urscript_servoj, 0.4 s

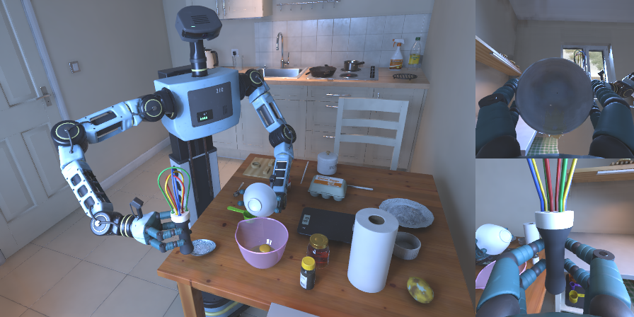R joints 14 88 -48 93 35 47 129, 519 -370 282, 77 64 0, 64 -77 0, 21, tips 18 -19 130, 19 19 130, -19 19 130, -19 -18 130. L joints 37 11 -79 59 -143 -59 -83, 507 -102 242, 41 -72 56, -87 -50 0, 104, tips 18 60 131, 19 -60 132, -19 -61 132, -19 60 131. Torso joints 734. Base. Camera 1105 -597 788, -73 52 -45, 60 79 -7
servoj([0.2447, 1.5310, -0.8445, 1.6296, 0.6100, 0.8135, 2.2562]) # right
rq_move(207) # right
set_thumb([0.018, -0.019, 0.130]) # right
set_index([0.019, 0.019, 0.130]) # right
set_middle([-0.019, 0.019, 0.130]) # right
set_ring([-0.019, -0.018, 0.130]) # right
servoj([0.6498, 0.1954, -1.3722, 1.0377, -2.4917, -1.0364, -1.4493]) # left
rq_move(17) # left
set_thumb([0.018, 0.060, 0.131]) # left
set_index([0.019, -0.060, 0.132]) # left
set_middle([-0.019, -0.061, 0.132]) # left
set_ring([-0.019, 0.060, 0.131]) # left
set_torso([0.734])
set_base([0.000, 0.000, 0.0000])

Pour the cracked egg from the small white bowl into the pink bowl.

servoj([0.2444, 1.5324, -0.8446, 1.6312, 0.6116, 0.8135, 2.2550]) # right
rq_move(241) # right
set_thumb([0.018, 0.010, 0.116]) # right
set_index([0.020, -0.025, 0.098]) # right
set_middle([-0.018, -0.025, 0.099]) # right
set_ring([-0.018, 0.025, 0.098]) # right
servoj([0.6495, 0.2006, -1.3721, 1.0410, -2.4920, -1.0389, -1.4479]) # left
rq_move(51) # left
set_thumb([0.019, 0.049, 0.134]) # left
set_index([0.020, -0.043, 0.135]) # left
set_middle([-0.018, -0.044, 0.135]) # left
set_ring([-0.018, 0.043, 0.135]) # left
set_base([0.000, 0.000, -0.0002])
